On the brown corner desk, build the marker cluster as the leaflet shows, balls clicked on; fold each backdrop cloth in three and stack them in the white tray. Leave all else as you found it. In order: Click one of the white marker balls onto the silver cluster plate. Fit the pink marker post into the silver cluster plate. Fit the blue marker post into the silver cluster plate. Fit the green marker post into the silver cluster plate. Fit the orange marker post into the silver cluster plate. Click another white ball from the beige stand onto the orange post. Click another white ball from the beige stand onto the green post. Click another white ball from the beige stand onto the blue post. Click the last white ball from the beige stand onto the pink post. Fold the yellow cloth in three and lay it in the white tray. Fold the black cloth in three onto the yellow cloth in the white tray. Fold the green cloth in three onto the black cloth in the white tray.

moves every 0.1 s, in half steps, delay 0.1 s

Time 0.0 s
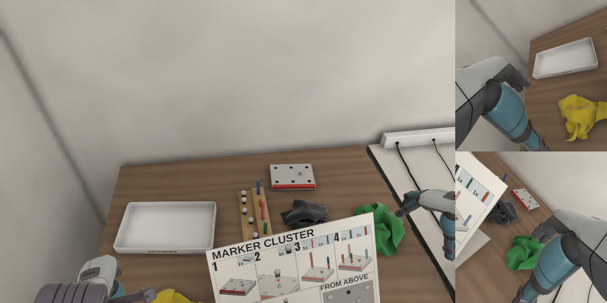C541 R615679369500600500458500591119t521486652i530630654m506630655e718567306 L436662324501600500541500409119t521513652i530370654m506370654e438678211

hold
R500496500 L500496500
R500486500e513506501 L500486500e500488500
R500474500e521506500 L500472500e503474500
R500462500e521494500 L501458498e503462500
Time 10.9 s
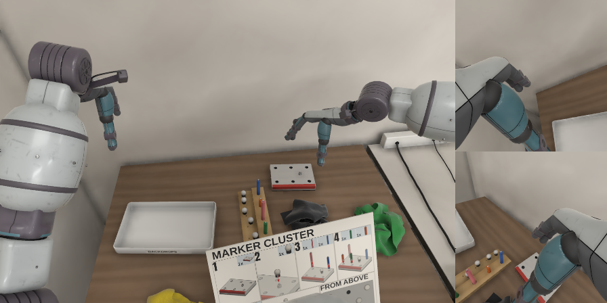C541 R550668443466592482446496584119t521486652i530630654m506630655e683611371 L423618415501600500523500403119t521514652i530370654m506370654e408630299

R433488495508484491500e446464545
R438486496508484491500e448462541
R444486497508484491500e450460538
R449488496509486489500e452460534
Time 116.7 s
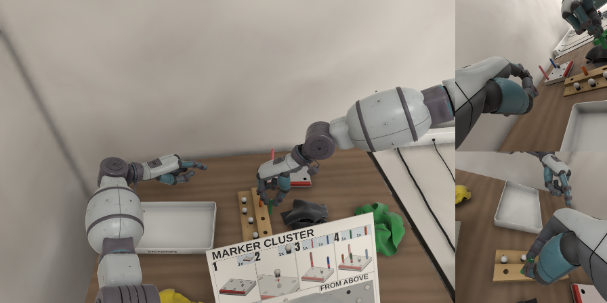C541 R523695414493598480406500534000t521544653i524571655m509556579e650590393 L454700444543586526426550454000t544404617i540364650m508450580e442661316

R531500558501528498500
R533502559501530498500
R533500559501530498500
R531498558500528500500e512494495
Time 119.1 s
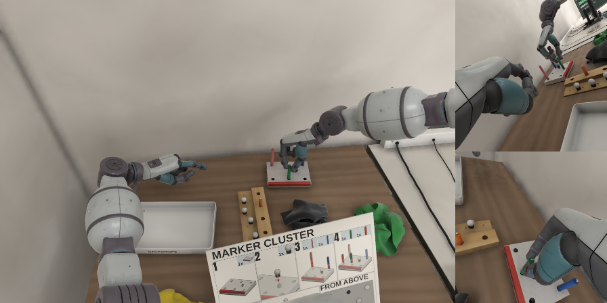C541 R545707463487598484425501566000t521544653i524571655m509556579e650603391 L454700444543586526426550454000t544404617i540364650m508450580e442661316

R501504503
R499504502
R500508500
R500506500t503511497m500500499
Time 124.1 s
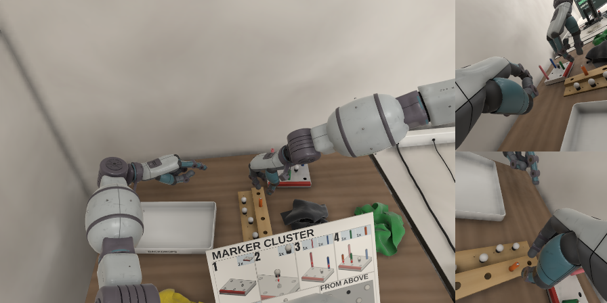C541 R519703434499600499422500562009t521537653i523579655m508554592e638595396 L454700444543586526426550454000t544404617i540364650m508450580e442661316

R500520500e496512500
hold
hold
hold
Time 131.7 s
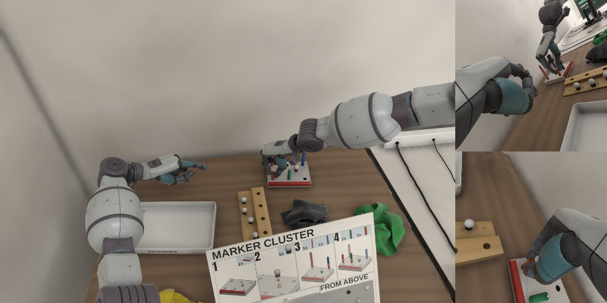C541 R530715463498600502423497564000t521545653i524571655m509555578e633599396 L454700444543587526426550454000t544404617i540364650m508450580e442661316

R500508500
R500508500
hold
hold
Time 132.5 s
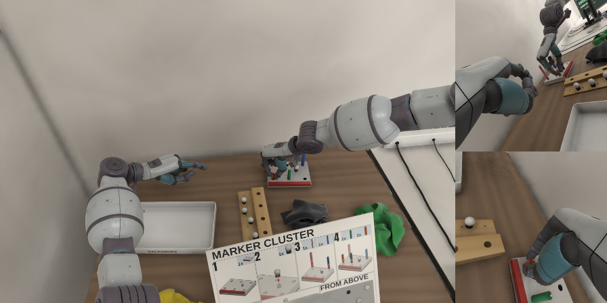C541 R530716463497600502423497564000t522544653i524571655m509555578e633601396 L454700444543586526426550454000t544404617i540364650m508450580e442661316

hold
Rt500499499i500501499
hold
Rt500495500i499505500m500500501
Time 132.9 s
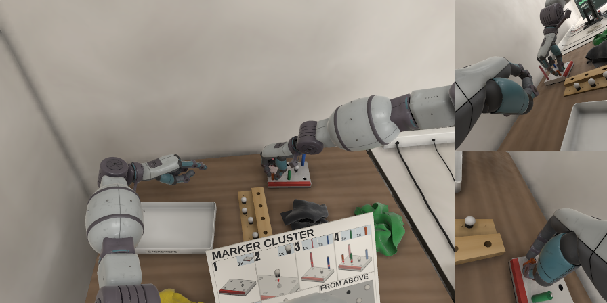C541 R530717463498600502423497564001t521542653i524573655m509555578e633601396 L454700444543586526426550454000t544404617i540364650m508450580e442661316

Rt500492501i499509500m500500502
Rm500499509
Ri499504500m500499506
Rm500497506
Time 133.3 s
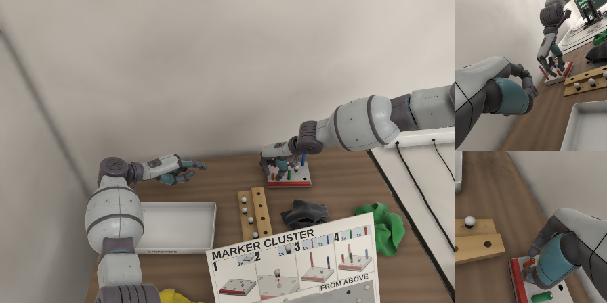C541 R530717463497600502423497564012t521535653i523582655m509554584e633601396 L454700444543586526426550454000t544404617i540364650m508450580e442661316

Rm500498505
hold
hold
Rm500501502
hold
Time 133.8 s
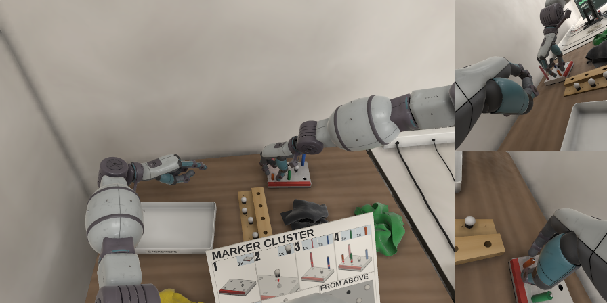C541 R530717463497600502423497564012t521534653i523582655m509552590e633601396 L454700444543586526426550454000t544404617i540364650m508450580e442661316

Rm500501502
Rm500501502
hold
Rm500501501
hold
R500492500i500501500
R500480500
R500464500
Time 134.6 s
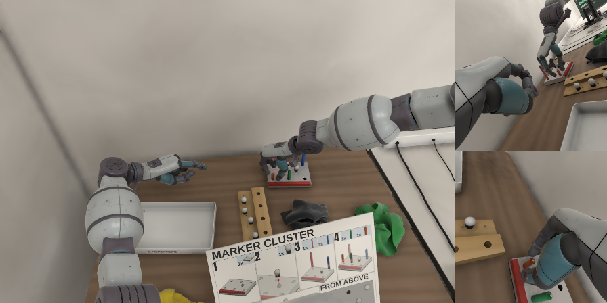C541 R530716463497600502423497564013t521534653i523582655m509554593e633600396 L454700444543586526426550454000t544404617i540364650m508450580e442661316

R498452499e511464502
R490452489498500499500e505462503
R476462481498500496500e492470505
R464480470494500494500e481484505
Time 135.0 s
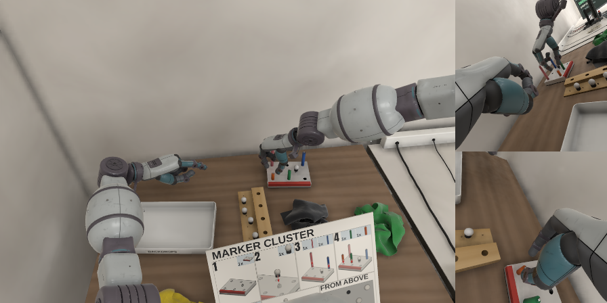C541 R529706462498600502423497564014t521534653i523583655m509554593e635594396 L454700444543586527426550455000t544404617i540364650m508450580e442661316

R454490464494502494500e469488505
R450494459495502492500
R449500456493502491500
R451504457493502491500
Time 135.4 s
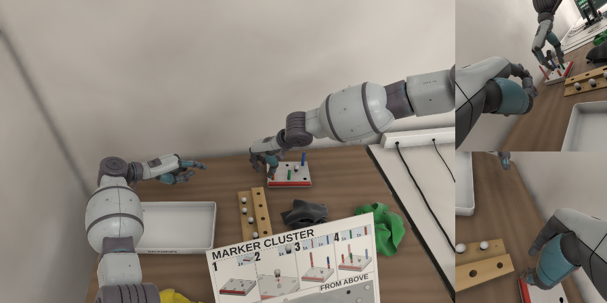C541 R521704455502600499423502564014t521534653i523583655m509554593e630592397 L454700444543586527426550455000t544404617i540364650m508450580e442660316

R449506461494502494500
R448510462494502494500e450500506
R448516462494502494500
R451520464495502492500
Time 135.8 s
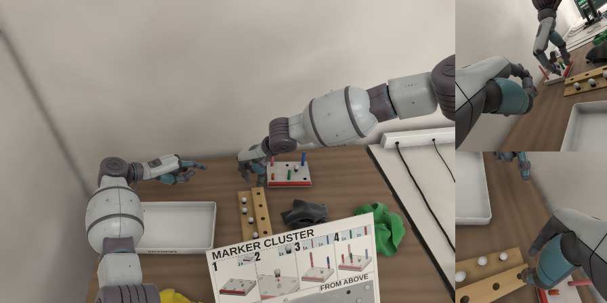C541 R510706445507600493425510565014t521534653i523583655m509554593e621592398 L454700444543587526426550454000t544404617i540364650m508450580e442661316

R459526471496500495500
R470530480498500496500
R487534490
R496526495e488512497
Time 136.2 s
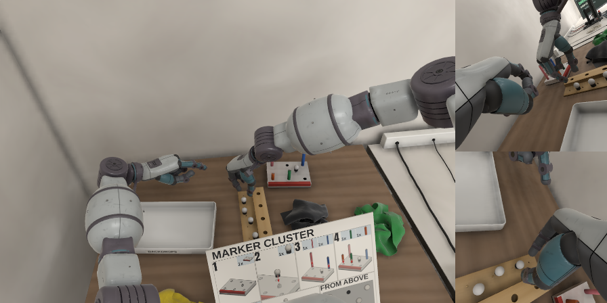C541 R502712440511599491426514565014t521534653i523583655m509554593e611596398 L454700444543587526426550454000t544404617i540364650m508450580e442661316

R502512501
hold
hold
hold
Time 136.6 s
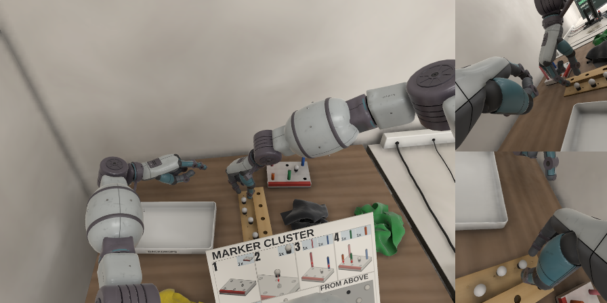C541 R502714440511599491426514565014t521534653i523583655m509554593e610597398 L454700444543586526426550454000t544404617i540364650m508450580e442661316

R500504500
R500510500
R498518499
R498522499i500499500
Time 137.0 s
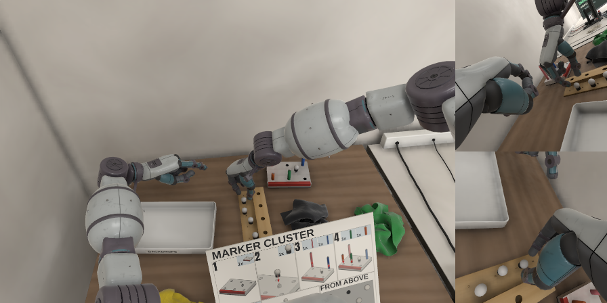C541 R502716440511599491426514565014t521534653i523583655m509554593e610598398 L454700444543587526426550454000t544404617i540364650m508450580e442661316

R499524502
R499522502
R499518502
R500512500
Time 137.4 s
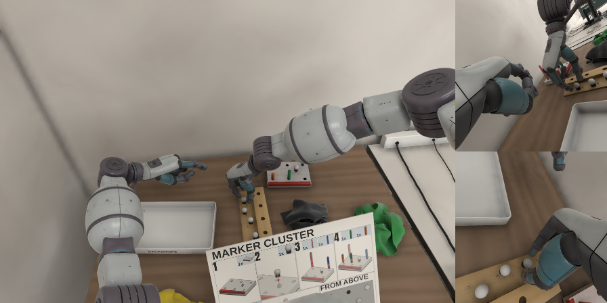C541 R502720440511599491426514565013t521534653i523582655m509554593e608602398 L454700444543587526426550454000t544404617i540364650m508450580e442661316

R500508500
hold
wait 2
Rt500504500i500496500
Rt500506500i500495500
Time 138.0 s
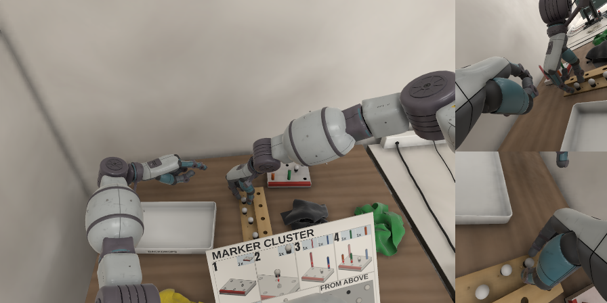C541 R501722440511599491426514565013t521534653i523582655m509554593e608603397 L454700444543586526426550454000t544404617i540364650m508450580e442661316

Rt500506500i501494500
Rt500505500i501494500
Rt500502500i500497500
Rt501505498i501495498m500500499
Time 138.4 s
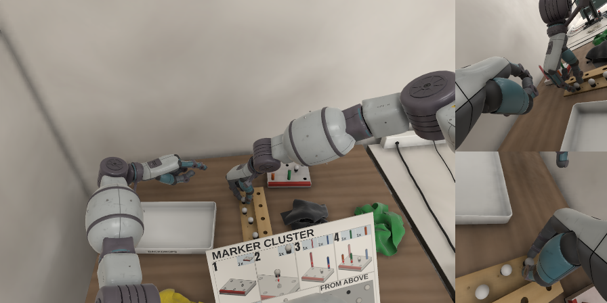C541 R502722440511599491426514565005t521540654i524576655m509554593e608603397 L454700444543586526426550454000t544404617i540364650m508450580e442661316

Rt501511496i502490496m500499496
Rt501515495i502487495
Rt501514496m500500496
Rm500500496
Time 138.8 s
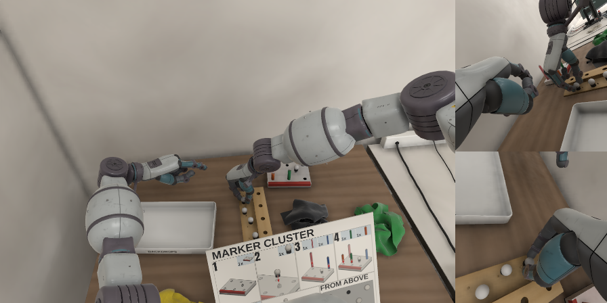C541 R502722440511599491426514565003t521541653i524575654m509554590e608603397 L454700444543586526426550454000t544404617i540364650m508450580e442661316

Rm500500496
Rm500500496
hold
Rt502513496m500500496
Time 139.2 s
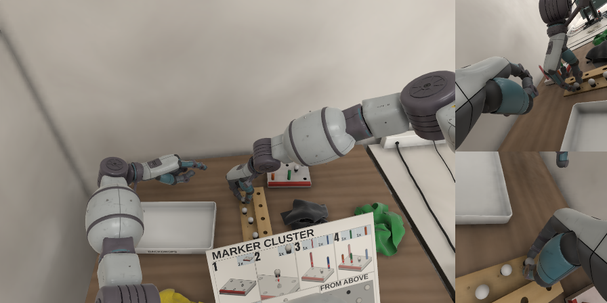C541 R502722440511599491426514565003t521541653i524575654m509554586e608603397 L454700444543586526426550454000t544404617i540364650m508450580e442661316

hold
R500498500m500500496
R500494500
R500490500m500501498
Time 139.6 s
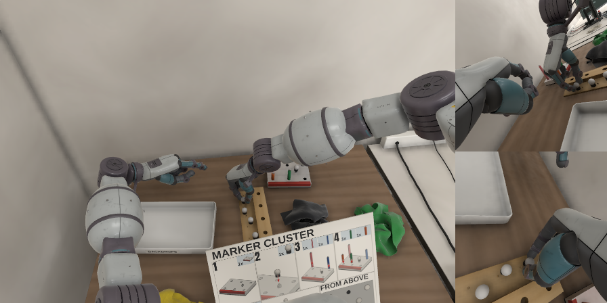C541 R502722440511599491426514565003t521541653i524575654m509554581e608603397 L454700444543586526426550454000t544404617i540364650m508450580e442661316

R500490500
R500486500e501484503
R500478500
R503466502
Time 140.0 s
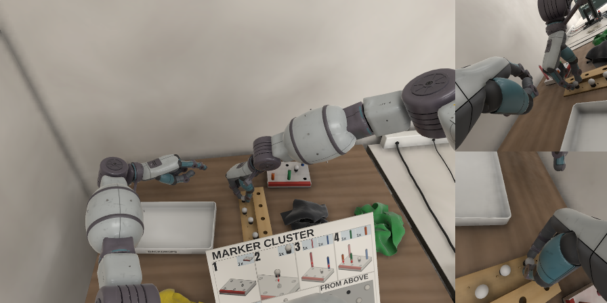C541 R502720440511599491426514565003t521541653i524575654m509555579e608601398 L454700444543586526426550454000t544404617i540364650m508450580e442661316

R509456505
R520456514500502500500
R530462524498504499500e524470503
R541470533499504497500e527472502
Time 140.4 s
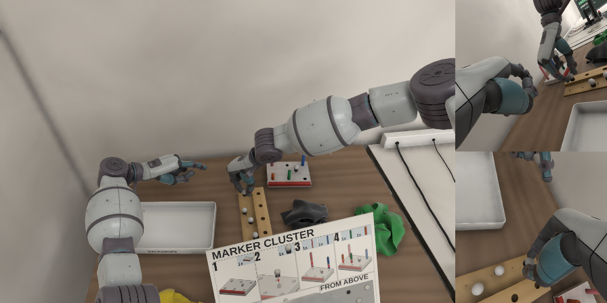C541 R503711441510599491426514566003t521541653i524575654m509555579e612596398 L454700444543586526426550454000t544404617i540364650m508450580e442661316

R541472536499504497500e527476502
R544474535501504498500e531480499
R544476535501504498500e531482499
R544478535501504498500e529486498
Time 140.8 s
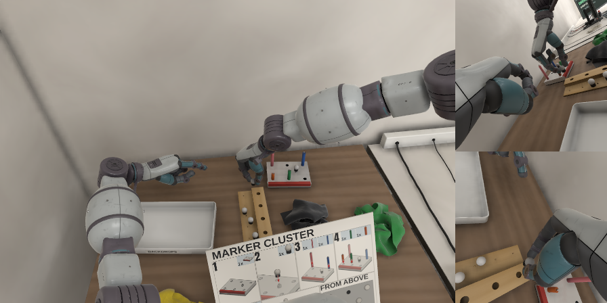C541 R512706448511599491428515568003t521541653i524575654m509555579e618591399 L454700444543586526427550454000t544404617i540364650m508450580e442661316

R548490537e529496498
R547494539e527498497
R547496542e527502497
R543504537e523508497
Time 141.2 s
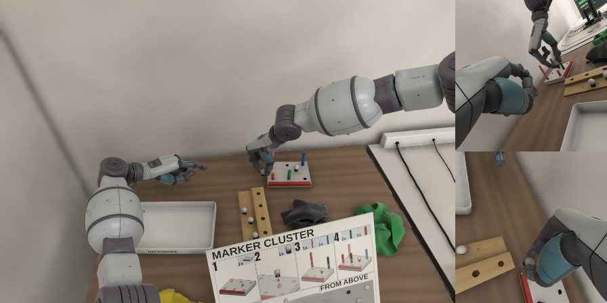C541 R521702456512599491430515569003t521541653i524575654m509555579e624589398 L454700444543586526426550454000t544404617i540364650m508450580e442661316

R539514532e515514497
R528520523e508514498
R513524513
R503524502
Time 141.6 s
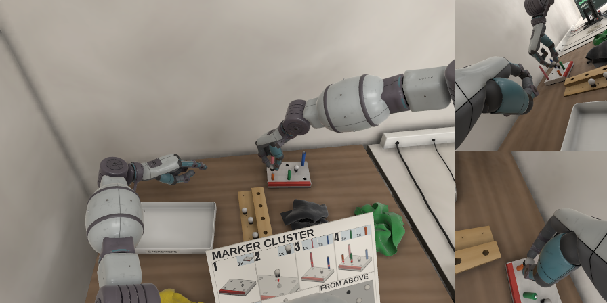C541 R529704462512599491429515569003t521541653i524575654m509555579e627591398 L454700444543586526426550454000t544404617i540364650m508450580e442661316

hold
hold
hold
hold
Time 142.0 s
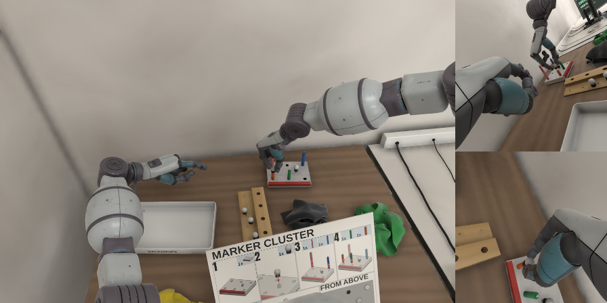C541 R530707463512599491429515569003t521541653i524575654m509555579e627593398 L454700444543586526426550454000t544404617i540364650m508450580e442661316

R500502500
R499504502t503513496m500501500
R500506500
R500508500
